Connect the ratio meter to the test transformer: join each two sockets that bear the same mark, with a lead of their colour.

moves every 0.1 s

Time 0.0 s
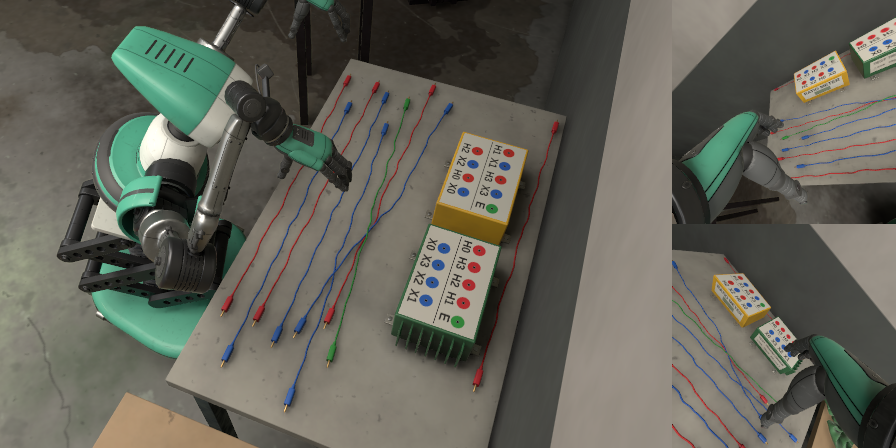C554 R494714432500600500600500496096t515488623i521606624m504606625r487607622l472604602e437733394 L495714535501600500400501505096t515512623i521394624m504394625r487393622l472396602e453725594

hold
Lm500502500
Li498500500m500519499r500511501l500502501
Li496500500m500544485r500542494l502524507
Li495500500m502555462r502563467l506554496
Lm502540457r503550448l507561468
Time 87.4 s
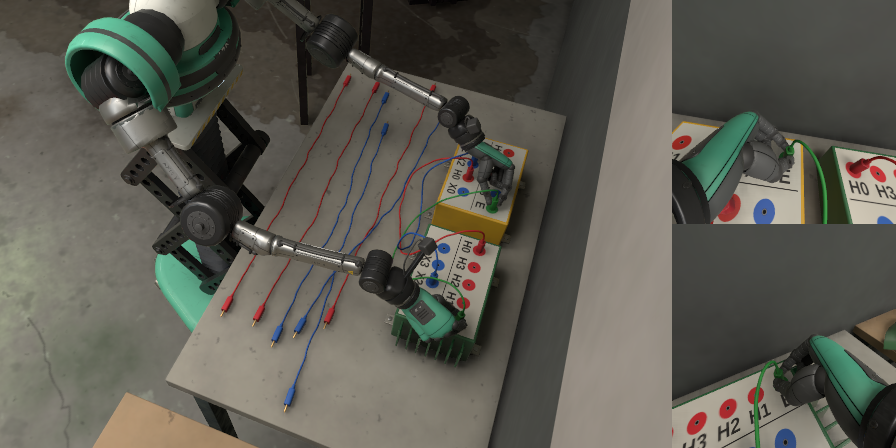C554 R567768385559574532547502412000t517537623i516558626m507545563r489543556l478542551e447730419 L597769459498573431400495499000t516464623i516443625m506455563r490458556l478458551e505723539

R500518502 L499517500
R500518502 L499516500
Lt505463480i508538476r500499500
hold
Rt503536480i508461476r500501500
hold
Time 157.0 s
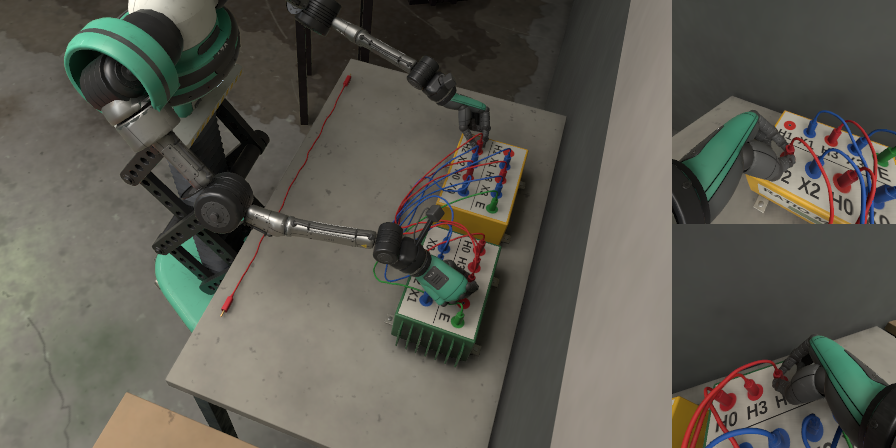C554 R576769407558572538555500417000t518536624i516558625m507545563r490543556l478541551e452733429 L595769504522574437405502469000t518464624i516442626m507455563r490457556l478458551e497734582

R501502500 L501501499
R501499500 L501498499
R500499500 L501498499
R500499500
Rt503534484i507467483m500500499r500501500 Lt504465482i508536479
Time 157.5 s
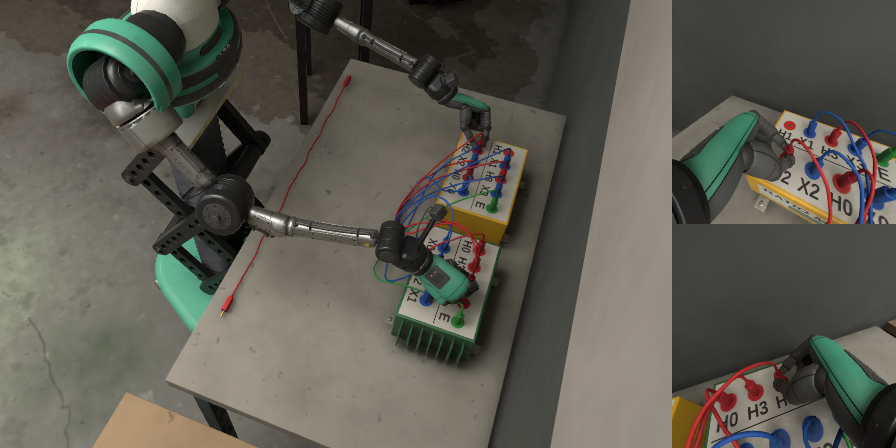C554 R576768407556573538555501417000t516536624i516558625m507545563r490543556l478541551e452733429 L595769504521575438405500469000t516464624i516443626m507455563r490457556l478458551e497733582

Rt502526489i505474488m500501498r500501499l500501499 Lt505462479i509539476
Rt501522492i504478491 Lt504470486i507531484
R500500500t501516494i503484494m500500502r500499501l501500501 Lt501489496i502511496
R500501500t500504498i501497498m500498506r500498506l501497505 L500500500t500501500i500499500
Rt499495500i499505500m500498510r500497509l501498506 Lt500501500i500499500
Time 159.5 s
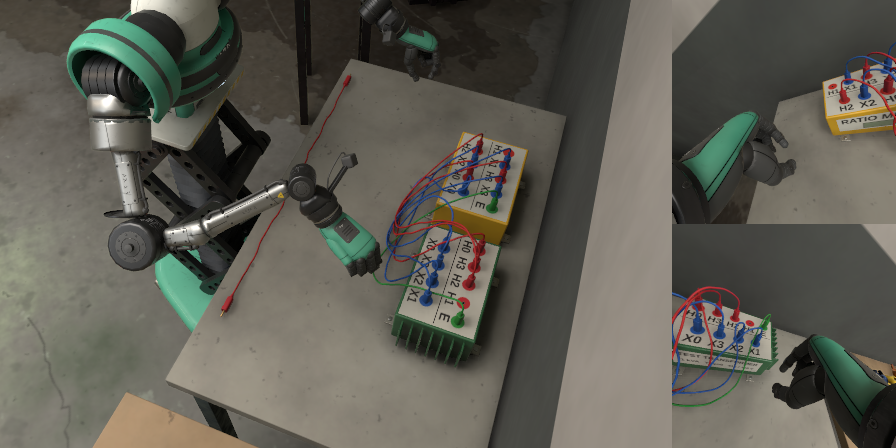C554 R520750406518598501572488431010t515529624i515564626m506543574r490540566l479539560e414734407 L562750543515598487401515493010t515471624i515435625m506457574r490460566l479460559e486703621

R449507506486495512500 L466507533518506501500
R449510506486494513500 L466509532518506501500
R450512506485494513500 L466511532518506500500
R450513506485495512500 L466513532518506500500
R450515506485495512500 L467516531518506501500
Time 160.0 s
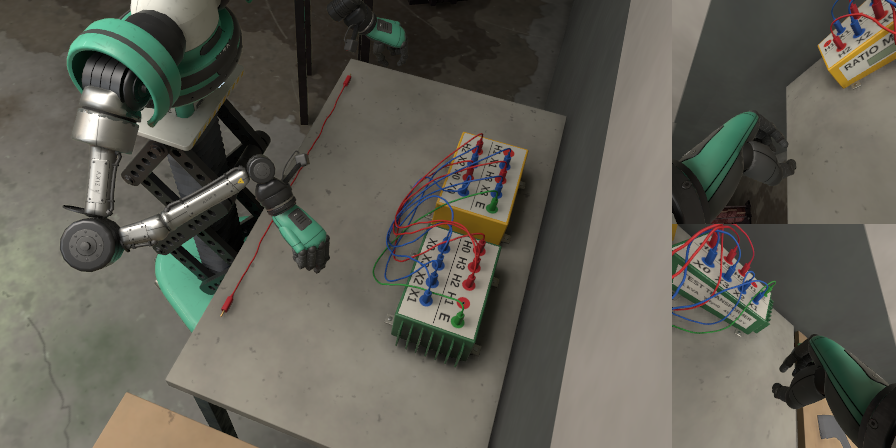C554 R490756409497596473581486443010t515529624i515564626m506543574r490540566l479539560e396726401 L543756563517596521402515510010t515471624i515435625m506457574r490460566l479460559e480680628

R451517505486495513500 L468517531518506501500
R452520505486495513500e478475491 L469520530518506500500
R453523505485495512500 L470523529518506500500
R455527505485495512500 L471526528518505500500
R456529505486495512500 L472529527518505500500
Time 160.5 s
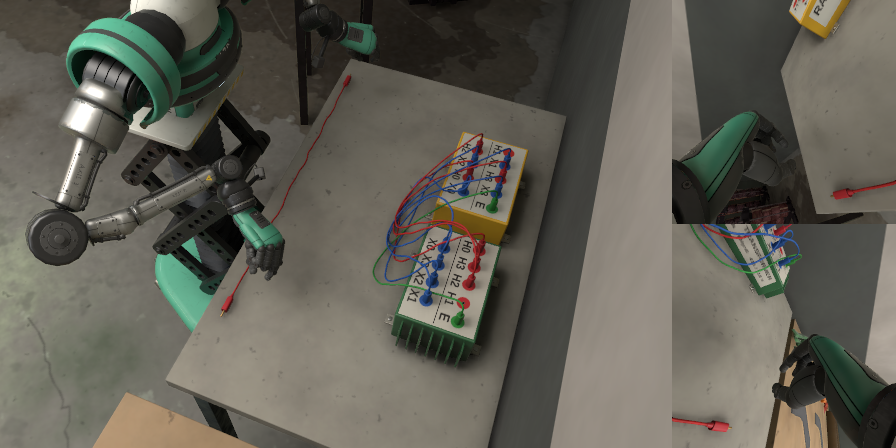C554 R465767410481583448588491454010t515529624i515564626m506543574r490540566l479539560e384715398 L527767579521585549403510524010t515471624i515435625m506457574r490460566l479460559e479674628

R458532504486495512500 L473532525518506500500
R462536504486495512500 L476535522517506500500
R469540503486495512500 L481539517516506500500
R477541503487495510500 L486539512515505500500
R487534502491496507500 L491532507511504500500
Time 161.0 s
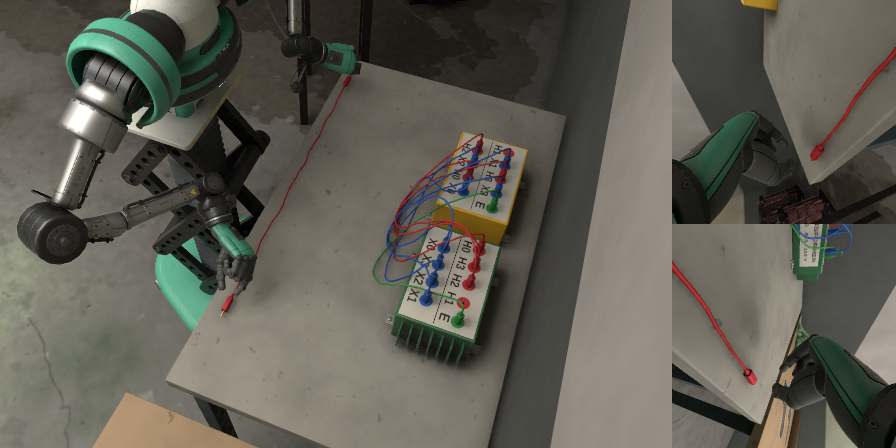C554 R448786411472563428593499463010t515529624i515564626m506543574r490540566l479539560e379721403 L517786589527567569406501535010t515471624i515435625m506457574r490460566l479460559e476693629

R494525502495498504500 L496523503507502500500
R499513500 L499512501503501500500
R500504500500500501500 L500504499
hold
R500500500500500500500
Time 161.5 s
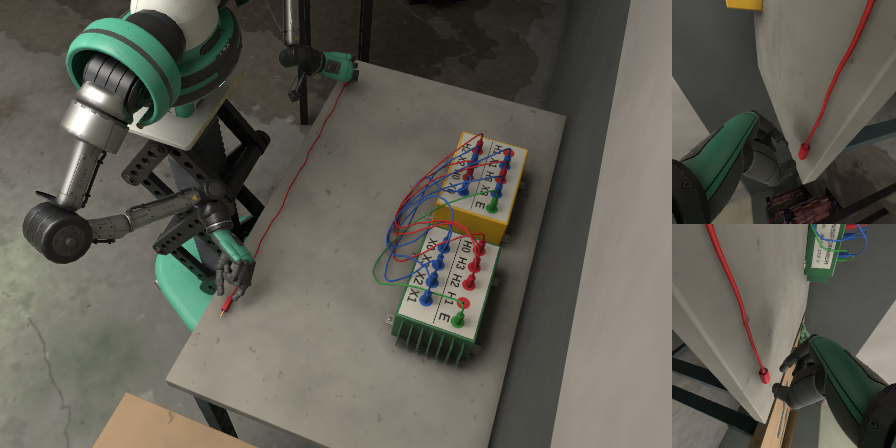C554 R448791412471560426593500464010t515529624i515564626m506543574r490540566l479539560e379725406 L517790590528564571407500537010t515471624i515435625m506457574r490460566l479460559e474701628

hold
hold
R500504500 L501505500500499500500
R500509500 L501510501500498500500
R500513500 L501513501500498500500
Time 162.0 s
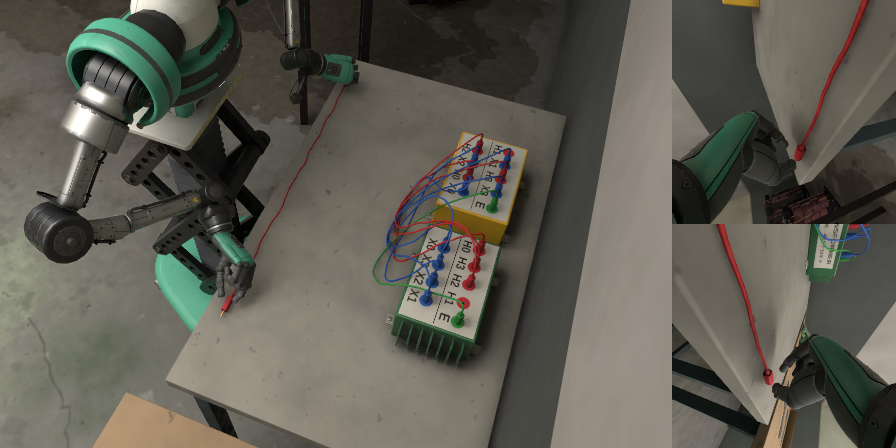C554 R448794411471560425593500464010t515529624i515564626m506543574r490540566l479539560e379726407 L517793590527564572406500535010t515471624i515435625m506457574r490460566l479460559e473703627

R500513500 L501514500
R499511500 L501512500500499500500
R499507500 L500508500
R500504500 L500504500
hold
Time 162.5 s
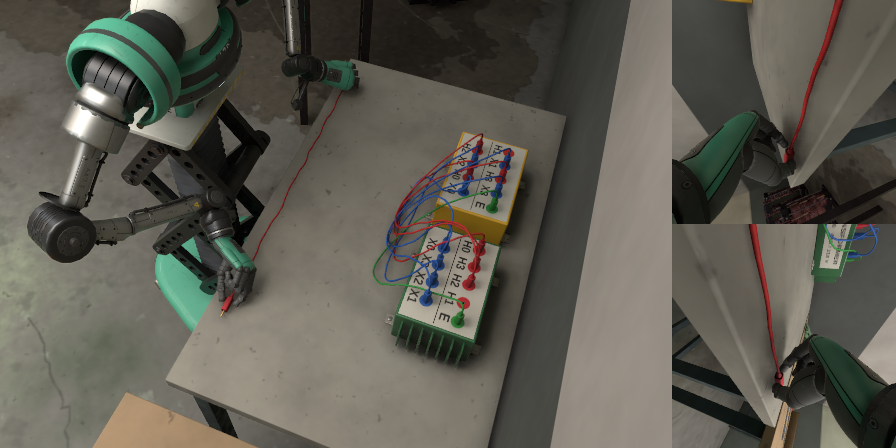C554 R448798411471560425593500464010t515529624i515564626m506543574r490540566l479539560e379728409 L518797590526564572406500534010t515471624i515435625m506457574r490460566l479460559e472708626

Lt500496499i500504499
Lt501491498i502509498m500500498r500500498l500500498
Rt500502500i500497500 L500500500500500500500t501486496i502514495m500500497r500500497
Rt500504500i500494500 Lt501489497i502513496m500500497l500500497
Rt500504500i501494500 Li501509497m500500497r500500497
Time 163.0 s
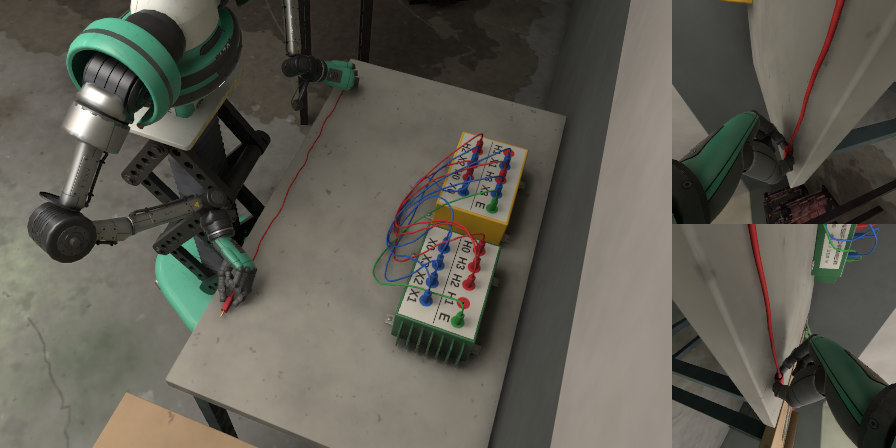C554 R448798411472560425593500464006t515532624i515561626m506543574r490540566l479539560e379728409 L518797590526564572406500534001t515465623i516441624m506457571r490460563l479460556e472708626

Rt500504500i501493500 Lt500496499i500504499m500500497r500500497l501499498
Rt500504500i501493499 Lt500499500i500501500m500500497r500500497l501499498
Rt501503499i501495498 Lm500500497r500500497l500499498
Rt501508497i502491496m500500498r500501498l500500498 Lt500498500i500502500m500500497r500499498l500500498
Rm500500497r500500497l501500497 Lm500499498l500500498
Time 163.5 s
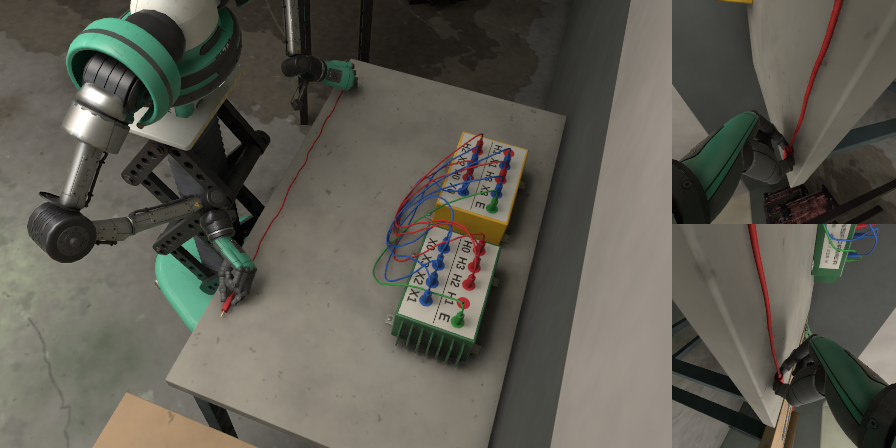C554 R448798411472560425593500464003t515533624i516558625m506544573r490540565l479539559e379728409 L517797590526564572406500534003t515466623i516441624m506457566r491459559l479459553e472708626

R500498501t501506498i501494498m500500497r500500497 L500498500t500496500m500499498
R502491503501501499500t501507498i501492497m500500497r500500497l501501497 L500491497498500500500i500503499r499499499
R506481505502503496500t500505498i500494498m500500497r500500497 L501481492496499500500t501496499
R514469506505506492500t500506499m500500497r500500497l500500498e504497494 L506469485492497500500t501495498i501504499
R522461506507508489500m500500497r500500497l500500498e507498494 L512460479488495500500r500499500
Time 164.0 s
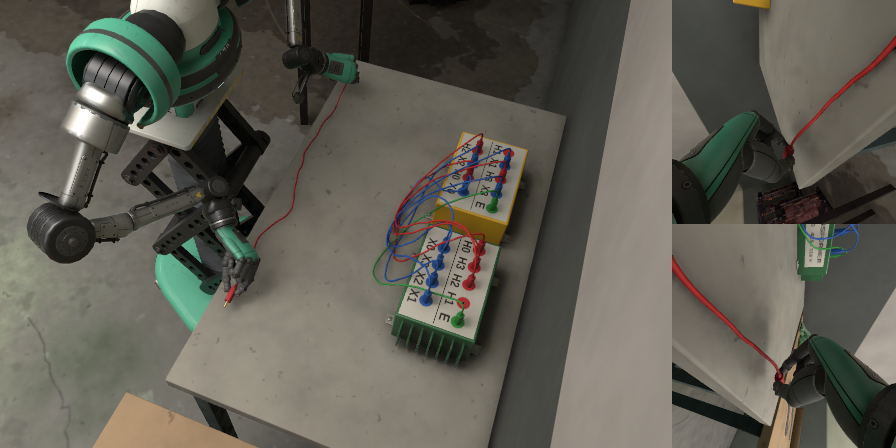C554 R450790414472565429592496460003t515533624i516557625m506544569r490540561l479540555e380727408 L518790587525569568405502532002t516465624i516440625m506456565r490458558l479459552e474702627

R531458503508509487500t501507498i501494498m500500497r500501498 L520458474485495500500t500496499
R537459500508510486500t501506498m500500497l500501498 L526459471483495500500i500505499
R541462497509511485500 L531463470483494500500
R543465495509511485500r499501499 L534465470484494500500
R544468493509510485500i501495499 L537468470484495500500
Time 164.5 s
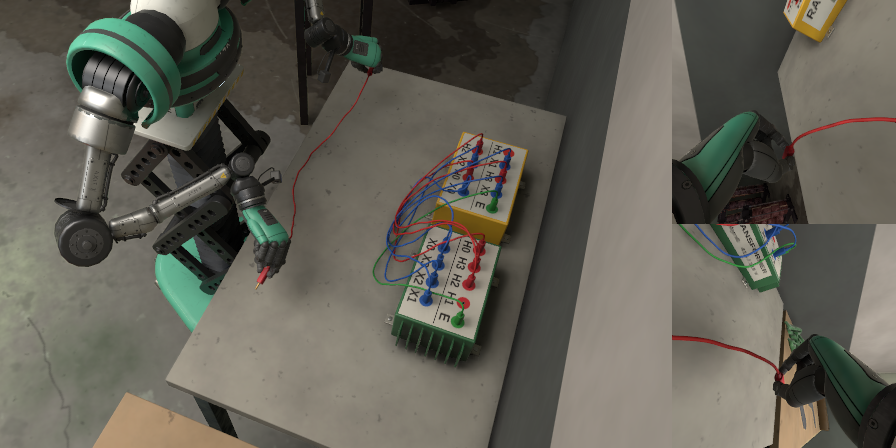C554 R472769413480583447578480441003t515533624i516557625m506544565r490541558l479541553e387732409 L533768569518587546402510520002t515466624i516440625m506456565r490458558l479459552e479692627

R546470492508510485500 L539471469483495500500
R547472492508510485500e537518511 L540473469483495500500
R548474491509510486500e540516511 L541475469483495500500e510523490
R548476491509510485500e541513512 L541477469483495500500
R549478490508510485500t501507499i500493498e541510513 L542478469483495499500t501494499i501505499
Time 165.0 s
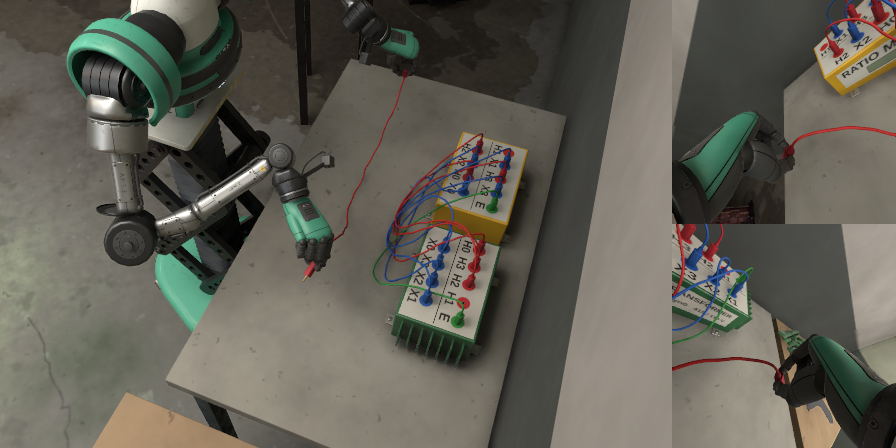C554 R498755409495593464559473424003t515533624i516558626m506544565r490542558l479541553e407741415 L554755552514597518401513507002t515466624i516440625m506456565r490458558l479459552e484702623

R549479490508510485500t501508498i501492497m500501499r500501499e542506514 L542480469484495499500t501493498i501507498r500500499l500499500
R549480490509510485500t502510498i502490497l500501499e542503514 L542481469484495499500t500491497i501508497m500499499l500499499
R549482490509510485500t502511496i502489496m500501498r500501498e542500514 L542483469483495500500t501491497i502510497r500499498
R550484490508510485500t502513496i502488496l500501499e541497514 L543484468483494500500t501489496i502511496m500499498
R550485490508511484500t502514496i502486495e540493514 L543485468483494499500t501488496i502512496
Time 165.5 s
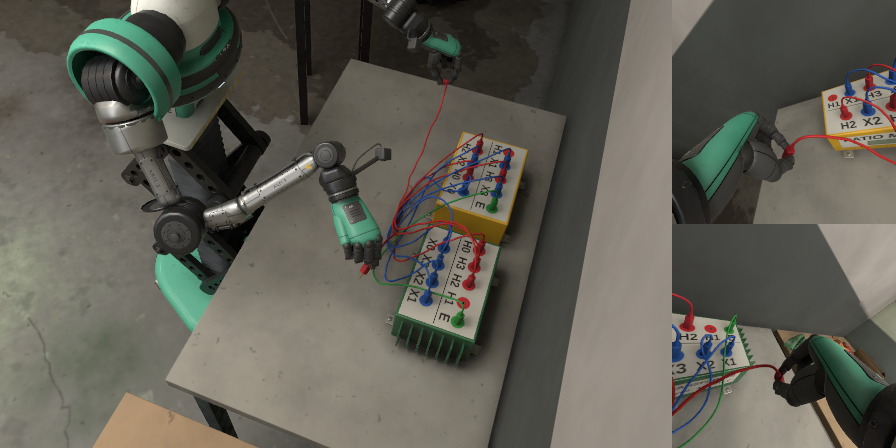C554 R522746405513596477538474411003t515534624i516557626m506545563r490543556l478542551e430742422 L574746536513599493401513494002t516464623i516441625m507455564r490457556l478458551e494717607

R550486489508511484500 L543487468484494499500
R551488489508510485500 L543490468484494499500
R551491490508510485500i502487495 L544492467483495499500
R552495491508510485500e534478503 L544496467483495499500
R552500491508510484500e530471493 L543501467484494499500
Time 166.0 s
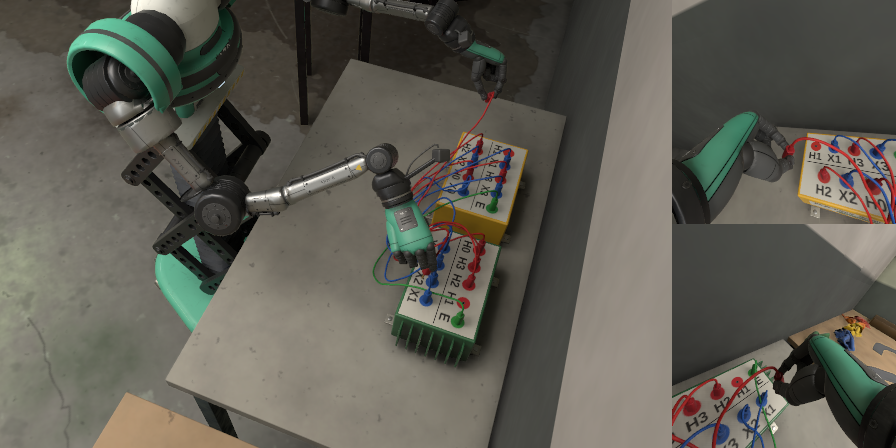C554 R553740400537592488512482402002t515534624i517557626m506545563r490543556l478542551e450734429 L600741515515591462402508481002t515464623i516441625m507455563r490457556l478458551e505722586

R549509490508511484500e527470494 L541511468484493499500
R544520490509511484500e524477505 L538521471484494499500
R531534493509510485500e514492511 L527535480484494499500
R517543497508509487500 L516544490485494499500
R506539499505507490500 L506541498490496499500
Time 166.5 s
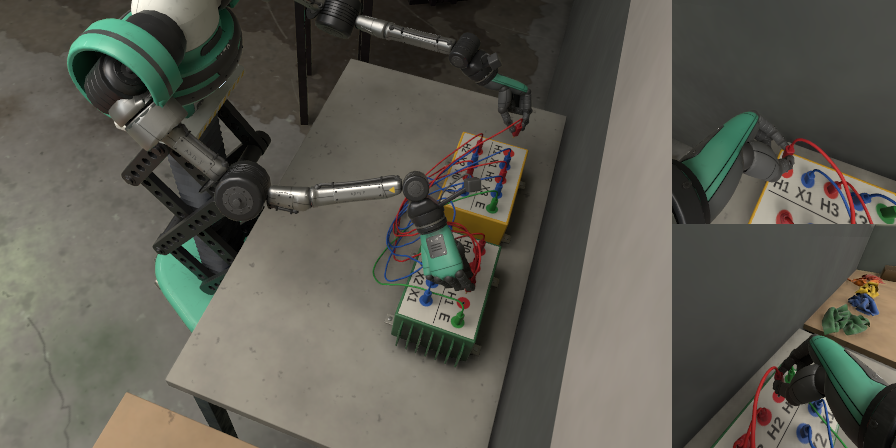C554 R572754397557582493492498400002t515534624i517557626m506545563r490543556l478542551e461725431 L615755502519577440404500470002t515464623i516441625m507455563r490457556l478458551e508724568

R500528499502504493500 L501530501494497499500
R498516499501502497500t502511496i501489496 L499516502
Rt502507498i500493498 Lt501493498i501508498
Rt502505498i500495498m500500501 Lt501496499i500504499
Rr500500501l501499501 Lm500501501
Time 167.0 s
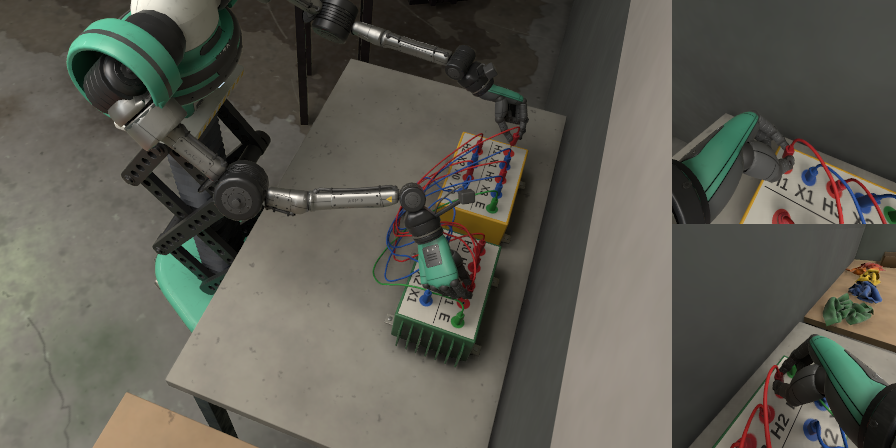C554 R572760397561579493489499401003t516533624i516558626m506545563r490543556l478542551e460727433 L615761502521575437405500469002t515465624i516440625m507455563r490457556l478458551e506727566

Rt501506498m500499502 Lm500501502r500501501l500500501
hold
R499502500 L499502500499500500500
R498505500499500499500 L498505499497500499500t501495499i501506499m500500501
R498507500499500498500 L498508499496500499500
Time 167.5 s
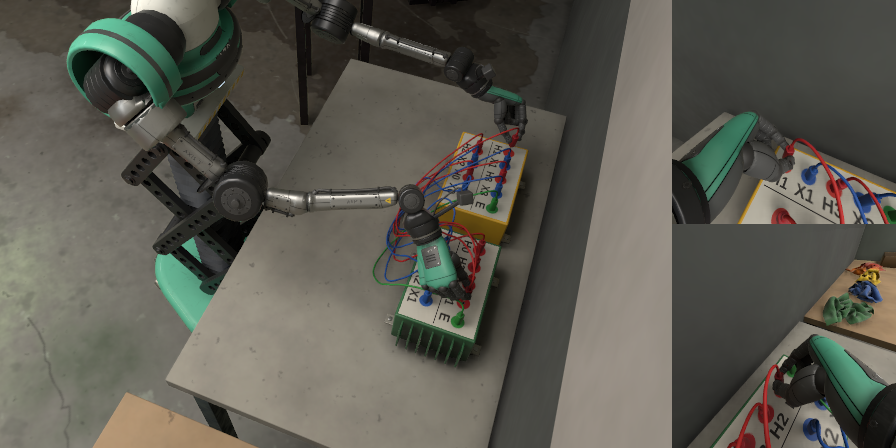C554 R571762397561579492489499401003t516533624i516558625m506544565r490542557l479541552e459728433 L614762502521573435405500469002t516465624i516440626m507456565r490458557l478458552e506728567

R498508500 L499509499
R499508500 L499508500498500500500
R500508500499500500500 L499507499
R500507500t499505499i501493498r500500501 L500507500
R500505500500500500500 L500505500
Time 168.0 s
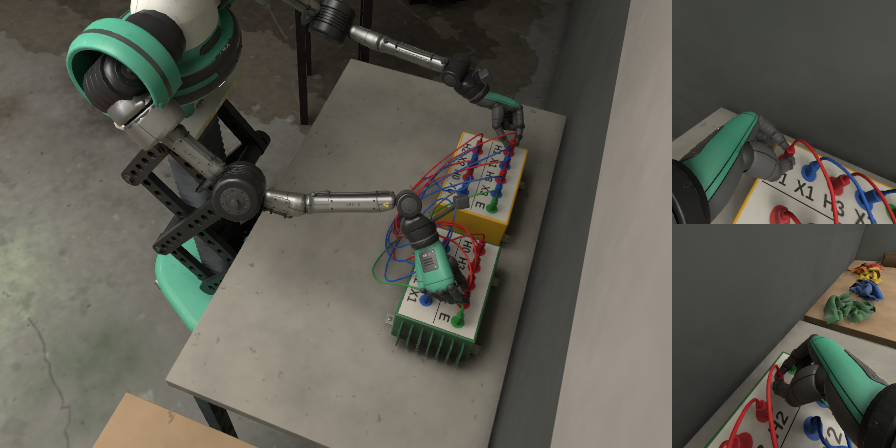C554 R571765397562578491489498401003t516533624i516557625m506544565r490542558l479541552e459729433 L614766502522571433405500469002t516465624i516441626m507456565r490458557l478458552e505729566

R500505500t500507498i502492497 L500505500t500493498i501507498l501501501
Rt500509498i501491497m500501499r500500499 Lt500491497i501508497m500500499l501500500
R500504499t500510497i501490497l500501499 Lt500490497i501509497r500499499
Rt501512496i502488496m500501498r500501498 Lt500489496i501511496m500499498l500499499
Rt500513496i502487495 Lt500488496i502512496
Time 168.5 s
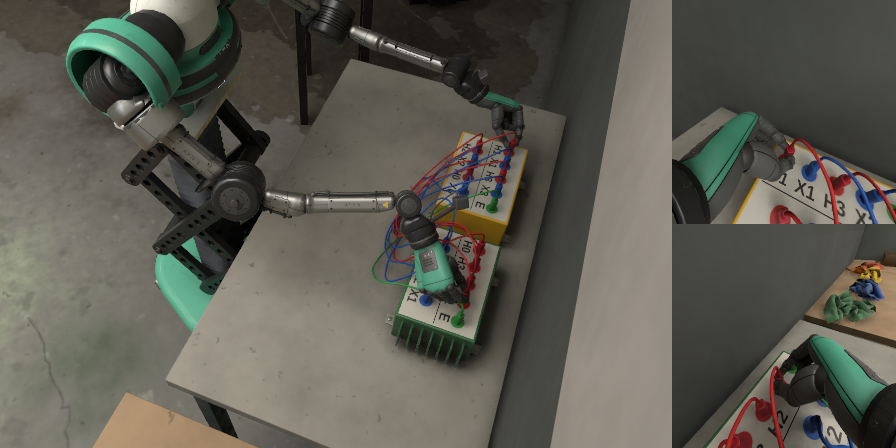C554 R571765397562578491489498401003t516533624i516557625m507545563r490543557l479542551e459729434 L614766502522571433405500469001t516465624i516441625m507455563r490457557l478458552e505729566

Rt501514496i503486495 Lt500486495i502513495l500500499
Ri502486495
Lr499500499
Lt500487496
hold
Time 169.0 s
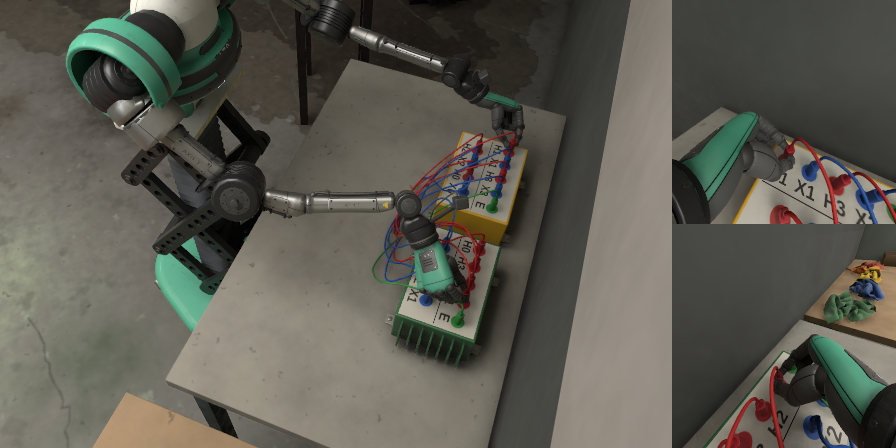C554 R571765397562578491489498401003t516533624i516556625m507545563r490543556l478542551e459729434 L614766502522571433405500469001t516464624i516441625m507455563r490457556l478458551e505729566

R500504499t502523491i504477490m500499501 L500504500t501478491i504522491m500501501r500500501l500500501
R500506499t504535483i507466481r500499501l500500501 L500506500t503466483i507533482
R500508499t505539479i508463476r499500500 L500509501t504462479i508537478
R501511499t505539479i508462476 L499511501m500500499r500500499
R501512499m500501499l500500499 L499514500l500500499
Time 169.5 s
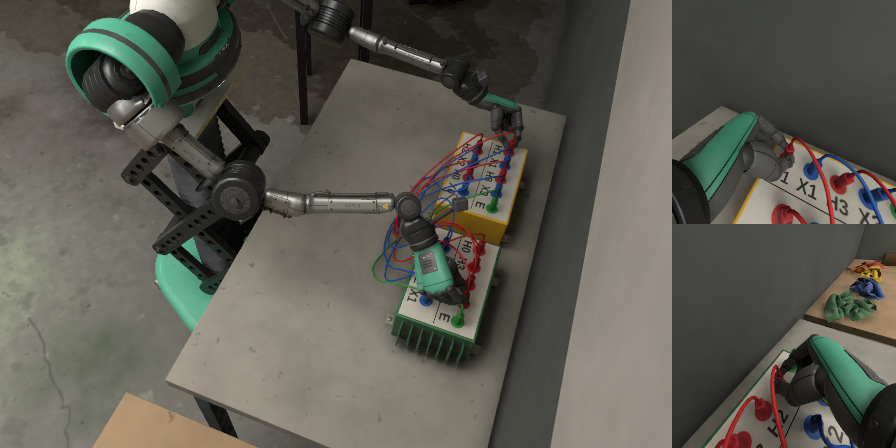C554 R571767397562578491489498401000t516535624i516556625m507544564r489543557l478542551e459729434 L614768502522571433405500469000t516463623i516441625m507456563r490457557l478458552e504729566

R501514499t505539479r500500499 L499514499t504464480m500499499
R500516499i508461476 L499517499
R501518499 L499519499
R501516500 L499519498
L499519498
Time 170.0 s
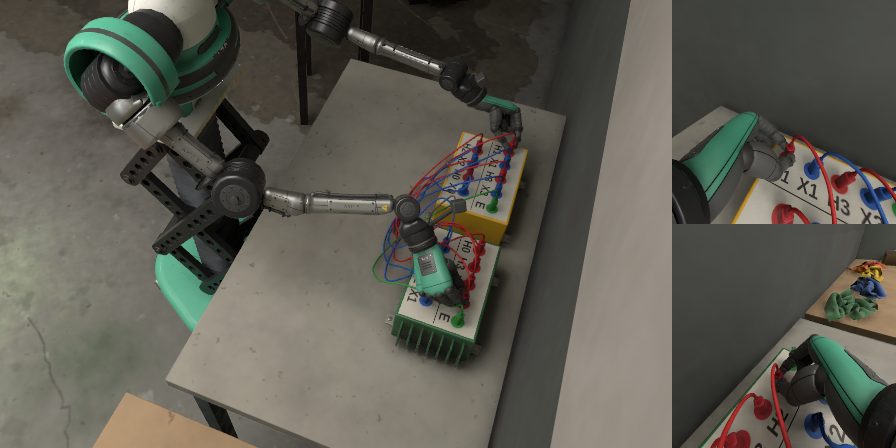C554 R571768397563577491489497401000t517536623i517557626m507545563r490543556l478542550e460729434 L614769502523570433405501469000t518462623i516441625m507455563r490457556l478458551e504729565

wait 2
R501515499
R501513499 L500513499
R501508499 L500508499
R500504499 L500504499
R500500498 L500500500
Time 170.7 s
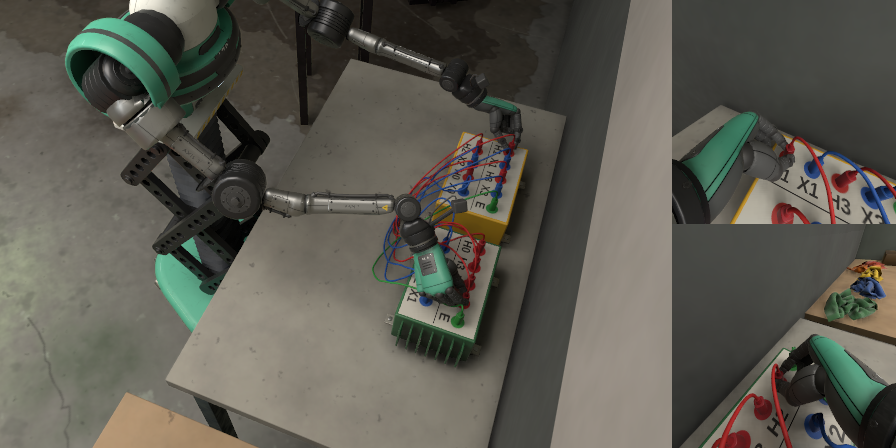C554 R571768397562578491489498401001t516536623i517557626m507545563r490543556l478542551e459729434 L614769502522571433405501469000t517463623i516441625m507455563r490457556l478458551e504730565

R500498498 L500498500
hold
R499498499
Lt503471486i506530485m500500499r500499499
Lt502479491i504523490m500500498l500499499
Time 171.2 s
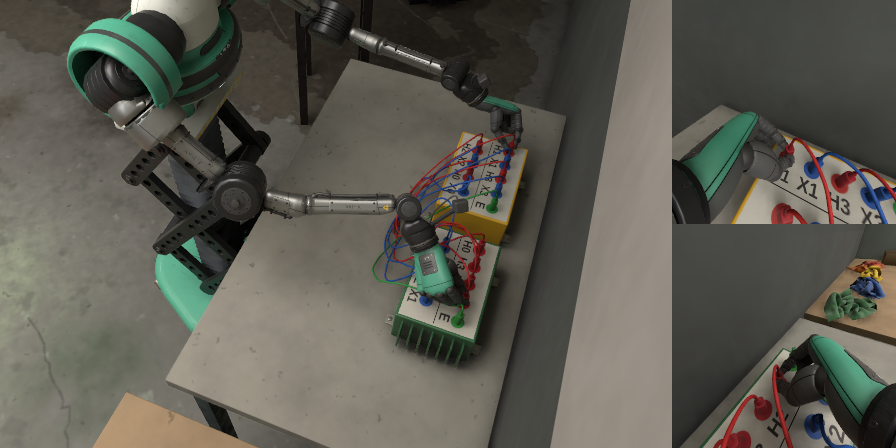C554 R571768397562578491489498401001t515535623i516557626m507545563r490543556l478542551e459729434 L614769502522572434405500469000t516463623i516441625m507455562r490457556l478458551e504730565

R500499499t505537481i508461476l500500501 Lt501487496i502514495m500500499
R500500499t503526489i505473486m500500502r500499502l501499503 Lt500497499i500503499m500500501r500501500l500501500
R499501499t501506498i501494497m500498507r500499504 L500500500t500500499i499500500r500501501l500501501
Rt500495501i499507500m500499507r500498508l500499505 L500500500t500500499i500499500e502498502
R498498499t500494501i499508500l500499504 L499497501t500501500i499499500e501498505
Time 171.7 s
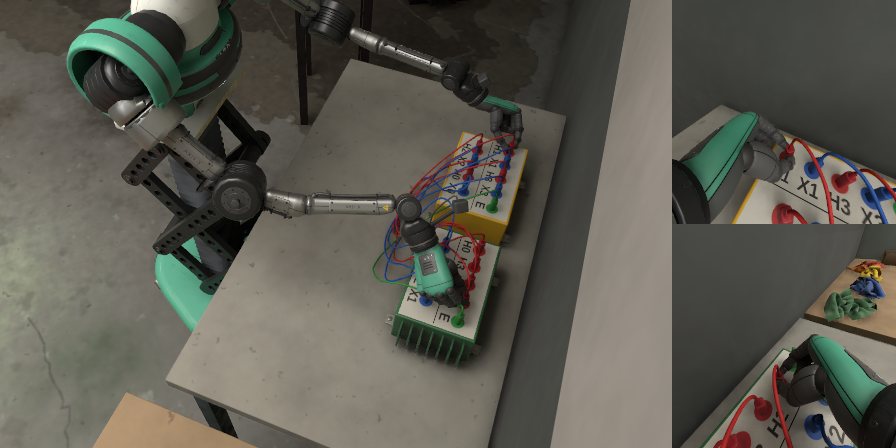C554 R571768397562578491489498401003t515533624i516558625m507544568r490541560l478540554e459729434 L614769502521572434405499469004t516466623i516439626m507455562r490458556l477458551e504729566

R494491500t500494501i499508500m500500502r500499505 L498490505t500501500i499498500
R487482500t500497500i499507500m500500502l500500502e487508489 L495481512t500503500i499497499
R477471498t500499500i499505500m500500502r500500502l501500502e478510480 L490471521
R467463495t500501500m499500502l501500502e472511476 L485464529t500503500i500499500m500500502r500501502l501500501
R459461492m499500502l501500502 L480461535t499502501m500502507r500501504l501502505
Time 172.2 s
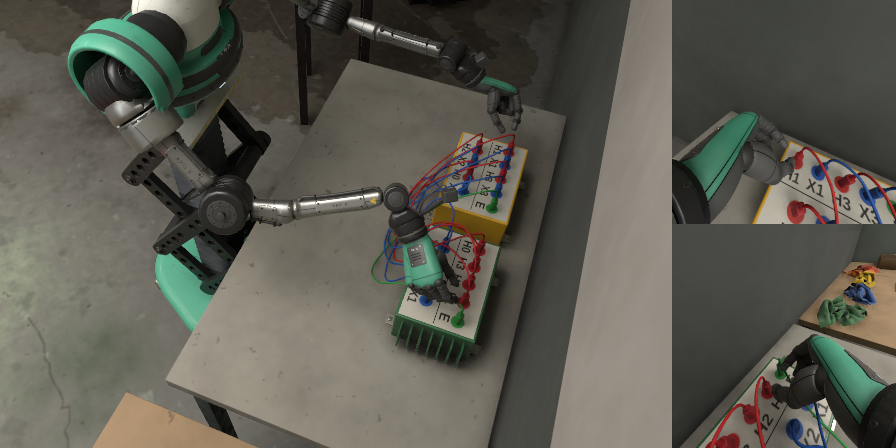C554 R562756396562578491488498401012t515528625i515567625m506544572r490540566l479540559e450733427 L611758510522572434405500468008t516469623i515436625m507455563r490458557l477458551e502730577

R456464489i500499500l500499501 L477464539m500501504l501501503
R455467486i500497500m500500502 L475467542i499500500m499501506r500501506l501501505
R454470484 L475470543i500499500m499499504l501501504
R454474482 L474474542r500501505l501501504
R458478482e467500481 L475478537m500500502r500500502
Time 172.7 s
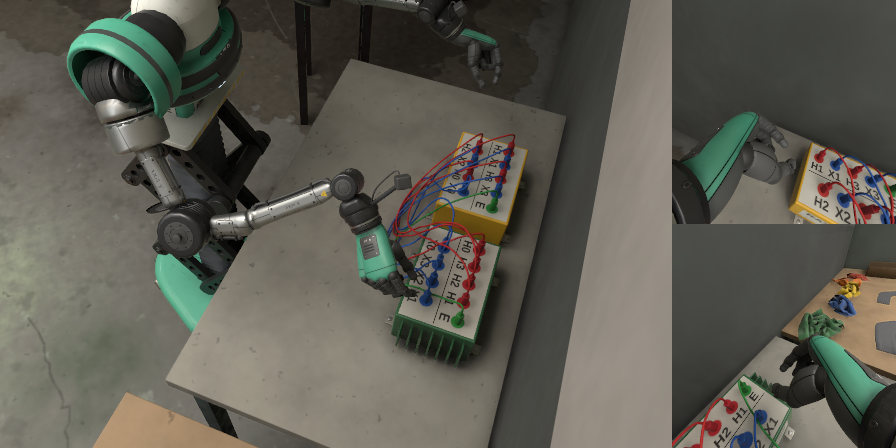C554 R538740388562578491489498401010t515529625i515565625m506544574r490540566l478539560e432738417 L598741532522572434405500468010t515470624i515435625m506456571r490460564l479461558e492726601

R468485486e475498485 L480484528i500501500m500500502r500500502
R479491490 L487490518m500500502
R491496495 L495496509m500500502
hold
hold
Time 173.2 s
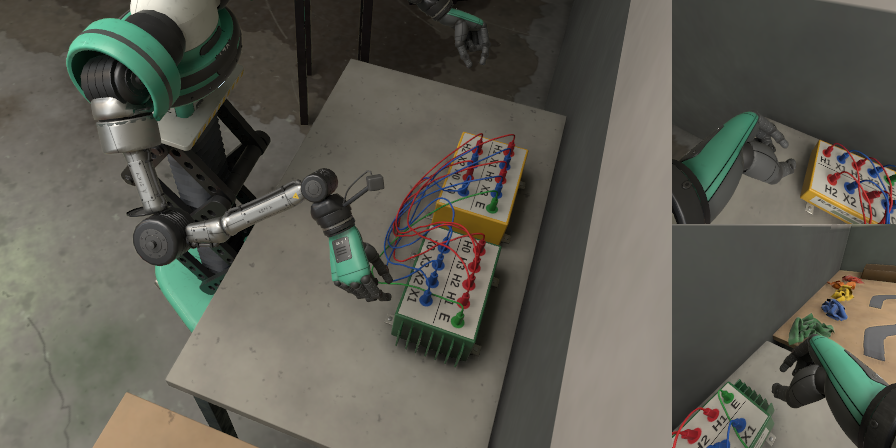C554 R528735384562578491489498401010t515529625i515565625m506544574r490540566l478539560e424737412 L592736541522572434405500469009t515470624i515436625m506456574r490460566l479461559e487721610

R500500500
hold
hold
hold
hold
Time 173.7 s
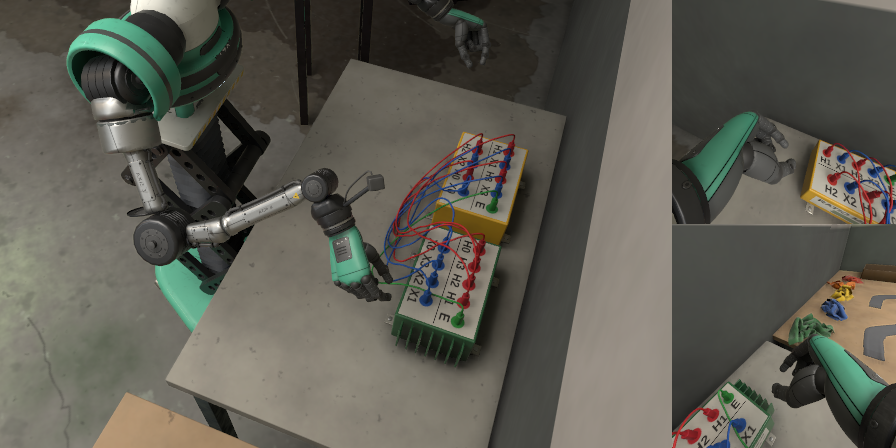C554 R528735384562578491489498401010t515529625i515565625m506544574r490540566l478539560e424737412 L592736541522572434405500469009t515470624i515436625m506456574r490460566l479461559e487721610

hold
hold
hold
hold
hold
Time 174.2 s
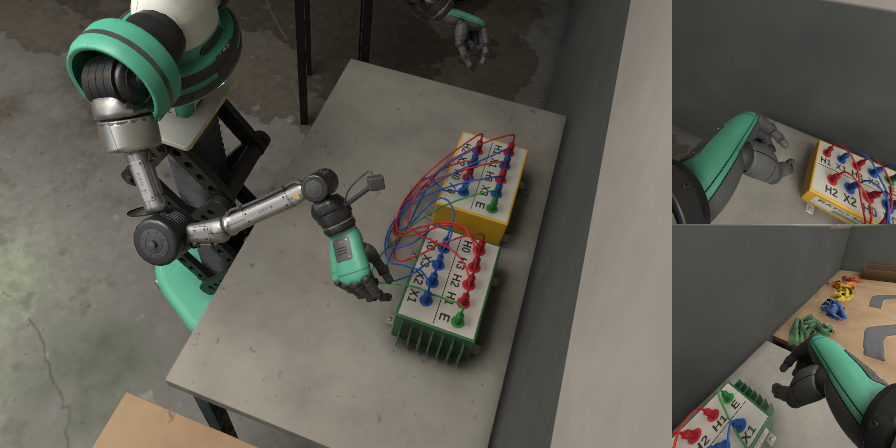C554 R528735384562578491489498401010t515529625i515565625m506544574r490540566l478539560e424737412 L592736541522572434405500469009t515470624i515436625m506456574r490460566l479461559e487721610

done
